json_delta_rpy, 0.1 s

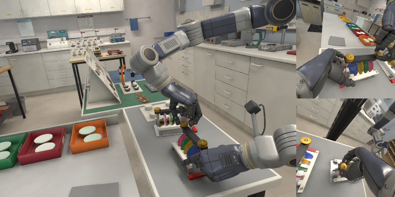R 474 -119 965, 0 2 -100, -90 45 1, 25, tips 15 25 125, 24 66 125, 6 66 125, -10 41 63, -21 40 57. L 475 -6 897, 2 -76 -64, -100 -1 -1, 61, tips 15 4 125, 16 -98 126, 6 -45 63, -11 -43 56, -22 -42 51. Base. Camera 712 428 1274, -21 -91 -35, -96 25 -8

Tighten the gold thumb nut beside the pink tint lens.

{"right": {"position": {"x": 0.1, "y": -0.2, "z": -0.5}, "rotation": {"roll": 0.2, "pitch": -0.2, "yaw": 0.7}, "grip": 0.25}, "left": {"grip": 0.48}}
